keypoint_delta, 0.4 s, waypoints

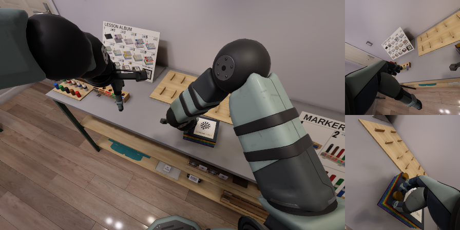R 73 587 401, 1 100 -1, 45 1 90, 23, tips 12 21 104, 20 57 105, 5 57 105, -9 34 54. L -148 305 323, 0 100 0, 21 0 -98, 81, tips 13 10 103, 18 -89 104, 3 -89 105, -11 -90 102. Base. Camera 1457, 0 77 63, 100 0 0

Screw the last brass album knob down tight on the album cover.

R501501501507499516492499484t502514496i499494498m500494498r500500499 L500500500 B500500500
